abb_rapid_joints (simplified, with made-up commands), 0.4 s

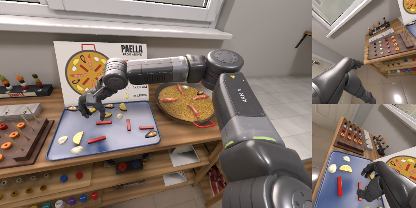R joints 114 45 -106 104 83 -49 28, 548 -123 89, -1 0 -100, 80 59 -1, 42, tips 15 18 124, 24 76 125, 6 75 125, -10 40 66, -21 39 59. L joints 76 76 -27 112 80 -98 28, 444 400 240, 0 0 -100, -100 0 0, 96, tips 15 12 123, 21 -106 124, 4 -106 125, -13 -107 122, -28 -104 102. Torso joints 189. Base. Head -39 34. Camera 141 -55 480, 55 -52 -65, -62 -78 10
T_ROB_R: MoveAbsJ [114.4,44.7,-105.9,104.1,83.3,-49.0,27.9], v10, fine, tool0;
T_ROB_R: g_MoveTo 42.1;
T_ROB_R: Set_thumb [14.9,18.2,124.5];
T_ROB_R: Set_index [24.1,75.6,125.4];
T_ROB_R: Set_middle [6.1,75.0,125.4];
T_ROB_R: Set_ring [-10.2,40.1,66.3];
T_ROB_R: Set_little [-21.1,39.4,59.4];
T_ROB_L: MoveAbsJ [75.7,76.1,-27.1,112.2,80.2,-97.8,28.3], v10, fine, tool0;
T_ROB_L: g_MoveTo 96.0;
T_ROB_L: Set_thumb [15.1,12.0,123.1];
T_ROB_L: Set_index [21.1,-105.7,124.2];
T_ROB_L: Set_middle [4.0,-106.2,125.3];
T_ROB_L: Set_ring [-12.5,-106.9,121.5];
T_ROB_L: Set_little [-28.1,-104.4,102.2];
Set_torso [188.7];
Set_base [0.0,0.0,0.0];
Set_head [-38.8,33.6];

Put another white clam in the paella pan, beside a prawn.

T_ROB_R: MoveAbsJ [108.8,27.9,-104.7,93.9,81.1,-45.3,29.1], v300, fine, tool0;
T_ROB_R: g_MoveTo 42.3;
T_ROB_R: Set_thumb [15.0,17.9,124.5];
T_ROB_R: Set_middle [6.1,75.1,125.3];
T_ROB_R: Set_ring [-10.4,40.5,65.7];
T_ROB_R: Set_little [-20.8,39.6,59.3];
T_ROB_L: MoveAbsJ [75.6,76.2,-27.1,112.4,80.2,-97.7,28.4], v10, fine, tool0;
Set_base [-0.1,-0.1,0.0];
Set_head [-38.7,33.6];
